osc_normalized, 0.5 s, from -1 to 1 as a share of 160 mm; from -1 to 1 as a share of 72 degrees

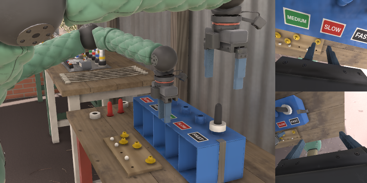R 721 -439 399, 0 0 -100, 0 -100 0, 110. L 717 -124 184, 1 0 -100, 1 -100 0, 35. Base. Camera 237 -1101 611, 35 89 -29, 93 -37 -2

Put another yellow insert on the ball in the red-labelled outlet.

[0.001, 0.000, -0.001, 0.000, 0.000, 0.000, -1.00, -0.270, 0.047, -0.515, 0.000, 0.000, 0.000, 0.36, 0.000, 0.000, 0.000]
